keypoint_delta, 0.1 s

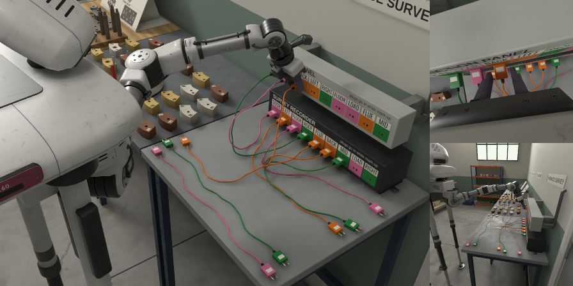R 249 734 1268, 41 87 27, 56 0 -83, 38. Base. Camera 941, 0 60 80, 100 0 0

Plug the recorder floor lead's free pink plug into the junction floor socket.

R497493497 B500500500
